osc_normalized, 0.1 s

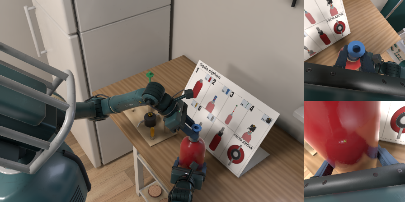R 536 190 64, 47 82 -32, 87 -50 0, 91. L 532 184 251, 63 -29 -72, -42 -91 0, 29. Base. Camera 210 -507 1075, 18 72 -67, 97 -24 0

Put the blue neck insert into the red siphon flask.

[0.000, 0.000, 0.000, 0.000, 0.000, 0.000, -0.45, -0.017, 0.004, 0.000, 0.000, 0.000, 0.000, 0.27, 0.000, 0.000, 0.000]
